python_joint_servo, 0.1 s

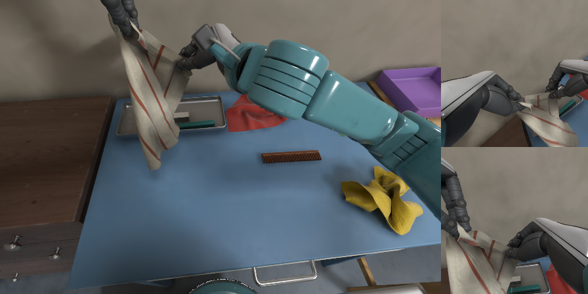R joints 71 24 -58 129 15 -82 114, 532 23 1045, 37 75 -54, 93 -33 18, 0, tips 15 41 125, 23 51 126, 4 47 125. L joints 133 33 -87 116 75 -92 82, 507 96 1126, 18 2 -98, -98 0 -18, 0, tips 16 -41 125, 25 -49 125, 4 -45 125. Torso joints 219. Base. Head -6 54. Camera 178 -7 1262, 58 -6 -81, -10 -99 0
right.servo_j([1.244, 0.423, -1.016, 2.247, 0.260, -1.426, 1.994])
right.gripper.move(0.000)
right.move_thumb(0.015, 0.041, 0.125)
right.move_index(0.023, 0.051, 0.126)
right.move_middle(0.004, 0.047, 0.125)
left.servo_j([2.322, 0.571, -1.518, 2.026, 1.308, -1.604, 1.435])
left.gripper.move(0.000)
left.move_thumb(0.016, -0.041, 0.125)
left.move_index(0.025, -0.049, 0.125)
left.move_middle(0.004, -0.045, 0.125)
torso.move(0.219)
base.move(0.000, 0.000, 0.000)
head.move(-0.100, 0.948)

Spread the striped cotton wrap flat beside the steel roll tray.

right.servo_j([1.315, 0.473, -0.976, 2.240, 0.451, -1.417, 1.878])
right.move_thumb(0.017, 0.060, 0.118)
right.move_index(0.020, 0.039, 0.121)
right.move_middle(0.005, 0.042, 0.122)
left.servo_j([2.287, 0.626, -1.495, 2.057, 1.296, -1.546, 1.452])
left.move_thumb(0.017, -0.059, 0.118)
left.move_index(0.019, -0.037, 0.121)
left.move_middle(0.005, -0.040, 0.122)
